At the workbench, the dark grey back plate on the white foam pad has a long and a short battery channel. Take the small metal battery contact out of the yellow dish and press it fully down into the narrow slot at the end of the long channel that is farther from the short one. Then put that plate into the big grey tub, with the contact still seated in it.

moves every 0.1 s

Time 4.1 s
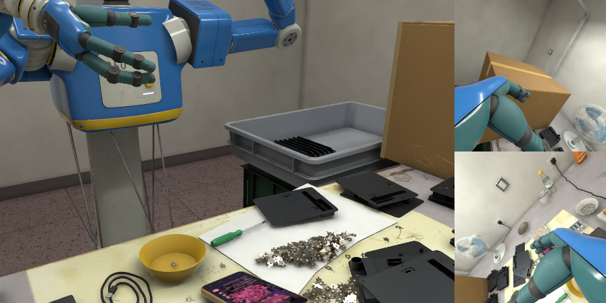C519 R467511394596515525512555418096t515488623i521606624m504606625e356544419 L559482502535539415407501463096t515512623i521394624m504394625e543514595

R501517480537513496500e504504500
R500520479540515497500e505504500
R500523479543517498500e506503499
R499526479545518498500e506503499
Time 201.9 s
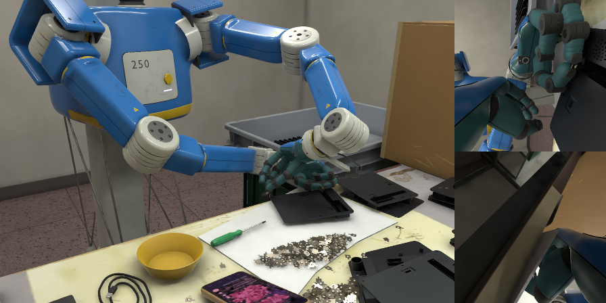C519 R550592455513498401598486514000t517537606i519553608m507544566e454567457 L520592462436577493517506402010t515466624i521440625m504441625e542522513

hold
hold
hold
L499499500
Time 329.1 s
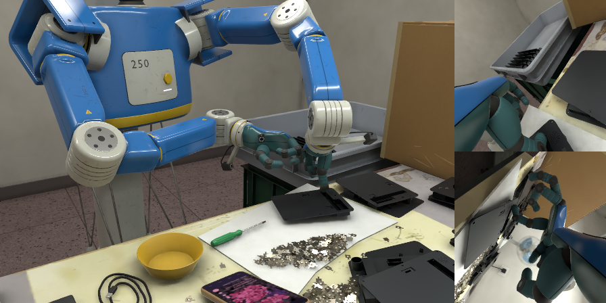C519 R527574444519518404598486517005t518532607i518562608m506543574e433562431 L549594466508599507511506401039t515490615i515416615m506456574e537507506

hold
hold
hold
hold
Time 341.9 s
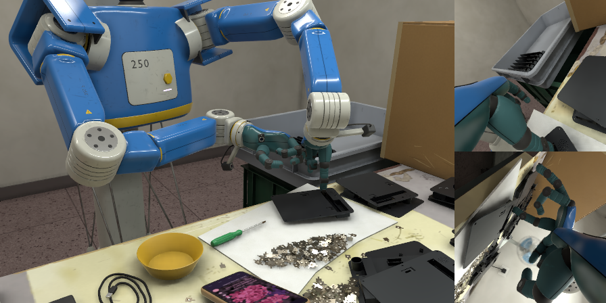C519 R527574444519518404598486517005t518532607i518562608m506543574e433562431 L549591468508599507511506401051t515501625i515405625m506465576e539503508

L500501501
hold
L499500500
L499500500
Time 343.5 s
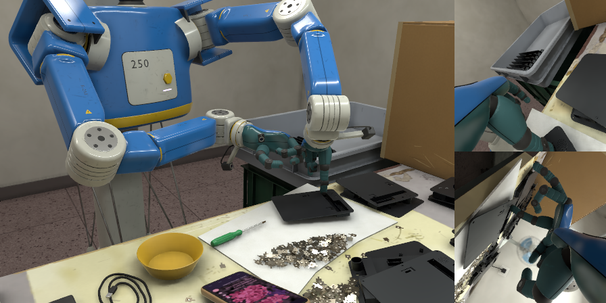C519 R527574444519518404598486517005t518532607i518562608m506543574e433562431 L549592468508600506511505401051t515501625i515405625m506465576e539504508

hold
hold
hold
hold
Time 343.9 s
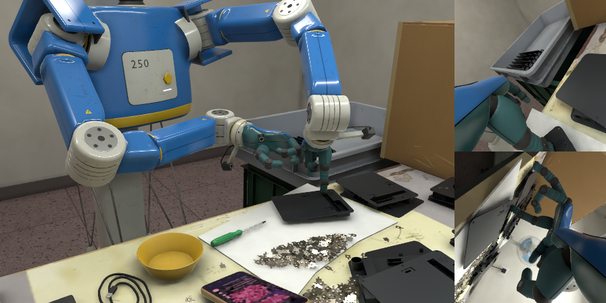C519 R527574444519518404598486517005t518532607i518562608m506543574e433562431 L549592468508600506511505401051t515501625i515405625m506465576e539504508

hold
hold
hold
hold
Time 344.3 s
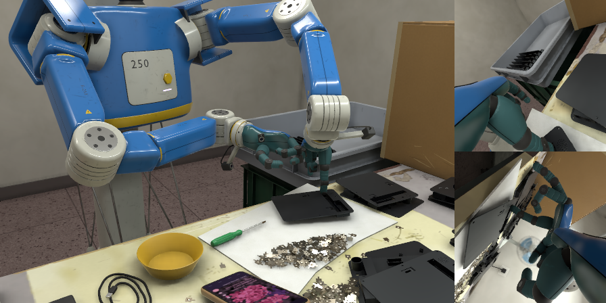C519 R527574444519518404598486517005t518532607i518562608m506543574e433562431 L549592468508600506511505401051t515501625i515405625m506465576e539504508

hold
hold
hold
hold
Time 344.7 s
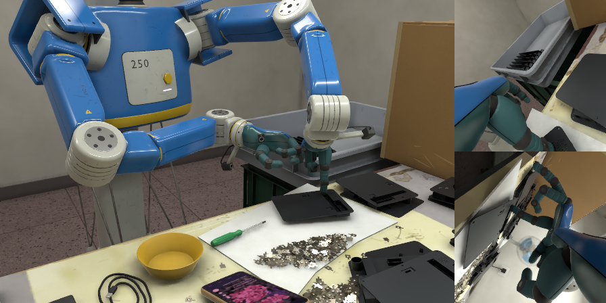C519 R527574444519518404598486517005t518532607i518562608m506543574e433562431 L549592468508600506511505401051t515501625i515405625m506465576e539504508

hold
hold
hold
hold
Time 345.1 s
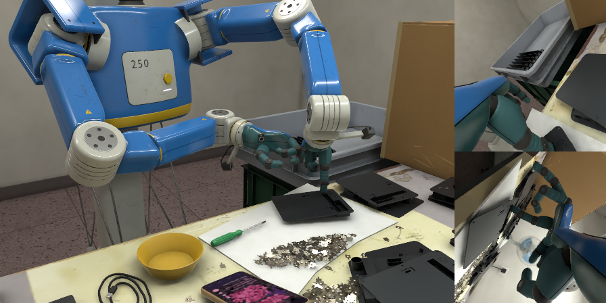C519 R527574444519518404598486517005t518532607i518562608m506543574e433562431 L549592468508600506511505401051t515501625i515405625m506465576e539504508

L499498501
L499497501
L499496500
L499494500
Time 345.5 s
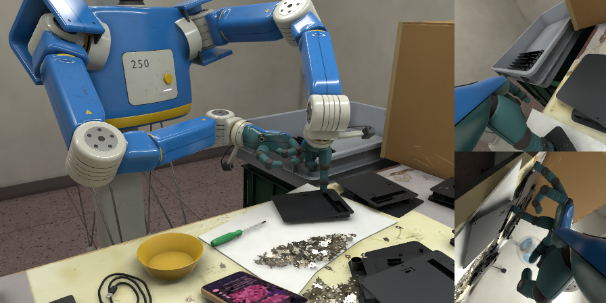C519 R527574444519518404598486517005t518532607i518562608m506543574e433562431 L549592468508599506511505401051t515501625i515405625m506465576e539504508

L497491500
L497489500
L497490500
L497490500
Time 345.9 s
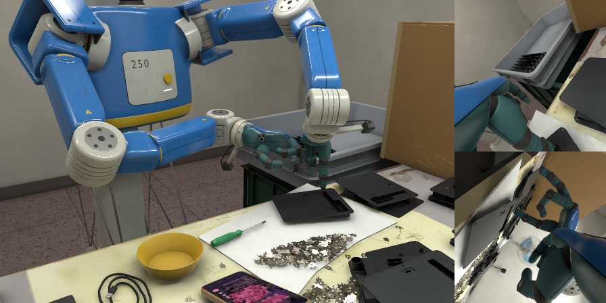C519 R527574444519518404598486517005t518532607i518562608m506543574e433562431 L548589468508599507511506401051t515501625i515405625m506465576e539502509

L497490499
hold
hold
hold
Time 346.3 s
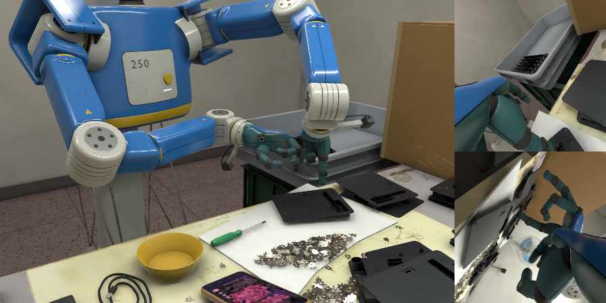C519 R527574444519518404598486517005t518532607i518562608m506543574e433562431 L547586467508599506511506401051t515501625i515405625m506465576e539500509

L499499501
hold
hold
hold
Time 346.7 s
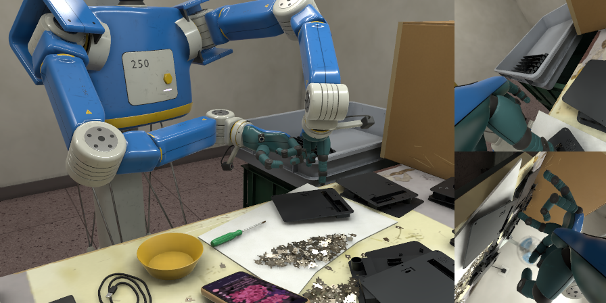C519 R527574444519518404598486517005t518532607i518562608m506543574e433562431 L547586467508599507511506401051t515501625i515405625m506465576e539500509

hold
hold
hold
hold
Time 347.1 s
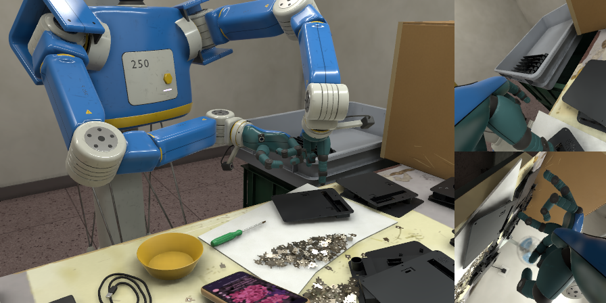C519 R527574444519518404598486517005t518532607i518562608m506543574e433562431 L547586467508599507511506401051t515501625i515405625m506465576e539500509

hold
hold
hold
hold
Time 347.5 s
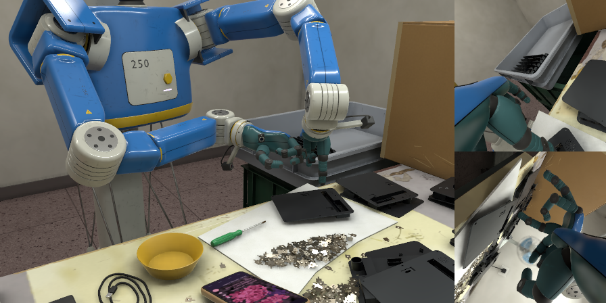C519 R527574444519518404598486517005t518532607i518562608m506543574e433562431 L547586467508599507511506401051t515501625i515405625m506465576e539500509

hold
hold
hold
hold
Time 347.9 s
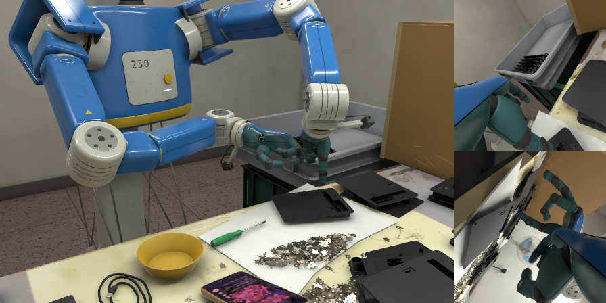C519 R527574444519518404598486517005t518532607i518562608m506543574e433562431 L547586467508599507511506401051t515501625i515405625m506465576e539500509

hold
hold
hold
hold
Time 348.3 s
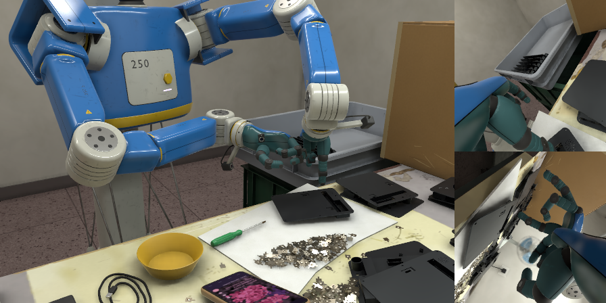C519 R527574444519518404598486517005t518532607i518562608m506543574e433562431 L547586467508599507511506401051t515501625i515405625m506465576e539500509

hold
hold
hold
hold
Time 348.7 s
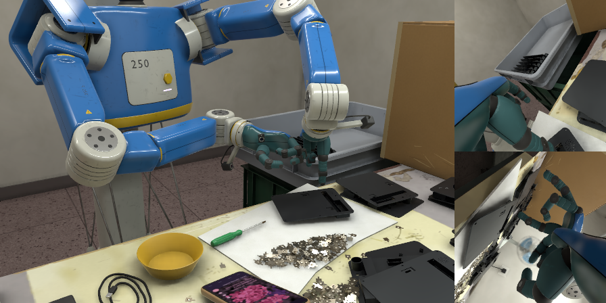C519 R527574444519518404598486517005t518532607i518562608m506543574e433562431 L547586467508599507511506401051t515501625i515405625m506465576e539500509

L501502501
L502506502
L503508502
L502508502
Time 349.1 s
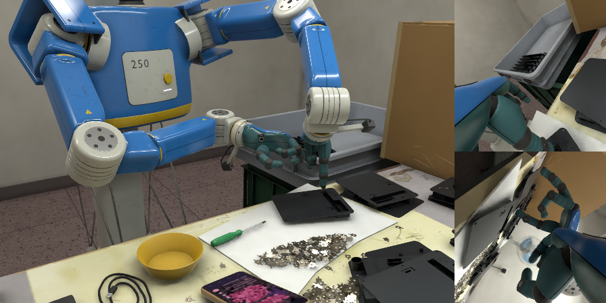C519 R527574444519518404598486517005t518532607i518562608m506543574e433562431 L548589468508599507511506401051t515501625i515405625m506465576e539502509

L501506501
L500504501
L499502501
L499501501
